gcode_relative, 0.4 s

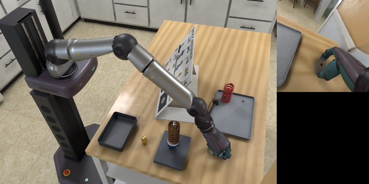R 809 -91 15, 0 0 -100, 93 -38 0, 43, tips 15 15 124, 24 73 125, 6 74 125, -10 43 56, -22 42 50. Base. Camera 761 -677 930, -30 63 -71, 93 36 -7

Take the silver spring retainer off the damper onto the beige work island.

G91 G1 X0.1 Y0.1 Z9.4 A-0.1 B0.0 C-0.7 S66.7
M100 (thumb) -0.3 -16.8 0.7
M100 (index) 0.4 17.6 0.3
M100 (middle) 0.0 16.8 0.5
M100 (ring) 0.1 -2.7 3.2
M100 (little) 0.2 -1.5 3.0
